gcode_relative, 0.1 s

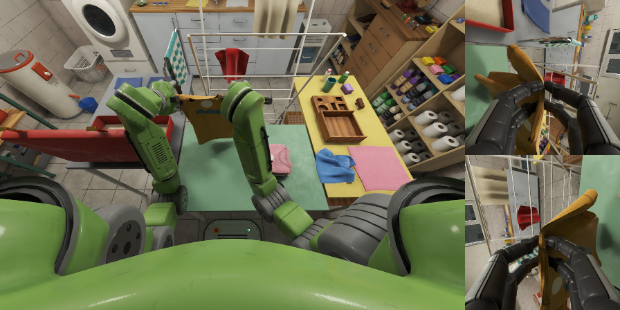R 543 -21 1211, 81 0 -58, -58 0 -81, 0, tips 19 -8 145, 18 7 144, -18 8 144, -18 -7 144. L 543 205 1213, 81 0 -58, 58 0 81, 0, tips 19 9 145, 18 -6 143, -18 -7 144, -18 7 145. Base. Head 0 62. Camera 98 1 1600, 47 0 -88, 0 -100 0

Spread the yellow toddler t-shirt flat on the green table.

T1 G91 G1 X6.0 Y0.1 Z19.8 A0.1 B-1.0 C0.0 S0.0
T2 G91 G1 X6.0 Y0.0 Z19.5 A0.0 B-1.0 C0.0 S0.0
